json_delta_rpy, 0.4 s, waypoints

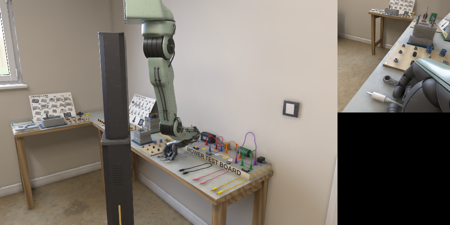R 175 392 -11, -42 -20 -89, -45 89 1, 5, tips 23 39 128, 24 73 131, 8 52 90, -14 48 79. Base. Camera -58 -1091 671, 16 96 -23, 99 -16 0

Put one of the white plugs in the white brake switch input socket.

{"arm": {"position": {"x": -0.6, "y": -0.4, "z": -2.8}, "rotation": {"roll": -0.6, "pitch": 0.1, "yaw": 0.0}, "grip": 0.00, "thumb": {"thumb_x": 0.0, "thumb_y": 4.0, "thumb_z": 0.0}, "index": {"index_x": 0.6, "index_y": -6.0, "index_z": 0.1}, "middle": {"middle_x": -0.1, "middle_y": 0.2, "middle_z": 0.3}, "ring": {"ring_x": 0.1, "ring_y": 0.2, "ring_z": 0.4}}, "base": {"forward": 0.1, "left": 0.0, "turn_left": 0.0}}
